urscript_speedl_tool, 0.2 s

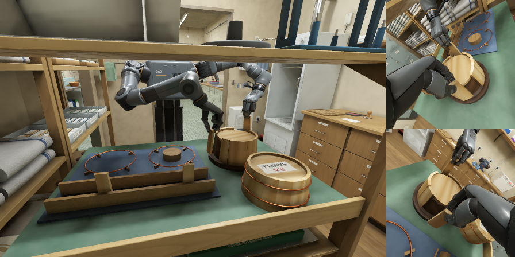R 86 247 740, 3 100 0, 95 -3 31, 6, tips 17 34 123, 24 56 124, 6 55 124, -13 42 57. L 289 223 897, -3 100 -3, 64 5 77, 6, tips 17 -35 123, 24 -57 125, 6 -58 124, -14 -42 56. Base. Camera 1227, 0 32 95, 100 -1 0

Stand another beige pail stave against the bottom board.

speedl(in_tool([0.020, 0.093, 0.075, -0.01, 0.00, -0.52]), a=5) # right
rq_move(255) # right
set_thumb([0.000, 0.000, 0.000]) # right
set_index([0.000, 0.000, 0.000]) # right
set_middle([0.000, 0.000, 0.000]) # right
set_ring([0.000, 0.000, 0.000]) # right
speedl(in_tool([-0.002, 0.010, 0.155, -0.02, 0.03, 0.03]), a=5) # left
rq_move(255) # left
set_thumb([0.000, 0.000, 0.000]) # left
set_index([0.000, 0.000, 0.000]) # left
set_middle([0.000, 0.000, 0.000]) # left
set_ring([0.000, 0.000, 0.000]) # left
set_base([0.000, 0.000, 0.00])
